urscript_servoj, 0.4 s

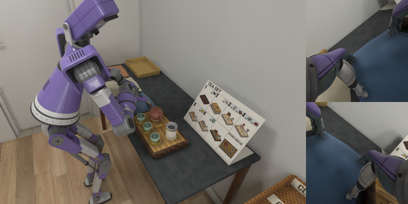R joints 45 27 -63 120 -4 -89 65, 391 -34 785, 1 -1 -100, 100 1 1, 96, tips 15 -12 123, 21 106 124, 4 106 125, -12 107 121. L joints 23 37 -34 128 2 -77 49, 388 150 786, 0 0 -100, -100 -1 0, 96, tips 15 13 123, 21 -106 124, 4 -106 125, -12 -107 122. Torso joints 442. Base. Camera -50 -1039 1636, 38 72 -59, 89 -45 3
servoj([0.7858, 0.4775, -1.1020, 2.1004, -0.0633, -1.5458, 1.1429]) # right
rq_move(0) # right
set_thumb([0.015, -0.012, 0.123]) # right
set_index([0.021, 0.106, 0.124]) # right
set_middle([0.004, 0.106, 0.125]) # right
set_ring([-0.012, 0.107, 0.121]) # right
servoj([0.4054, 0.6423, -0.5977, 2.2311, 0.0305, -1.3394, 0.8477]) # left
rq_move(0) # left
set_thumb([0.015, 0.013, 0.123]) # left
set_index([0.021, -0.106, 0.124]) # left
set_middle([0.004, -0.106, 0.125]) # left
set_ring([-0.012, -0.107, 0.122]) # left
set_torso([0.442])
set_base([0.000, 0.000, 0.0000])

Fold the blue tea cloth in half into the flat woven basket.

servoj([0.7800, 0.4798, -1.1073, 2.0988, -0.0816, -1.5347, 1.1492]) # right
set_thumb([0.015, -0.013, 0.123]) # right
servoj([0.3999, 0.6433, -0.5981, 2.2254, 0.0264, -1.3297, 0.8494]) # left
set_thumb([0.014, 0.012, 0.123]) # left
set_index([0.022, -0.106, 0.124]) # left
